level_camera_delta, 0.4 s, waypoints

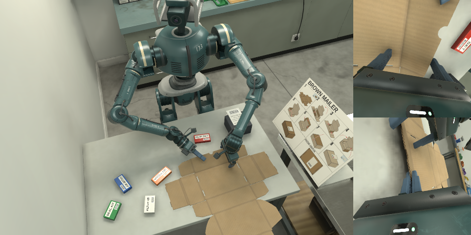R 44 1249 779, 74 49 -46, 18 -80 -57, 3. L 167 1256 791, -8 97 25, -28 -26 92, 102. Base. Camera 1284, -6 76 65, 100 8 0

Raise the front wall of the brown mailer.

R500504501502498501497 L500495503503500500501 B500500500
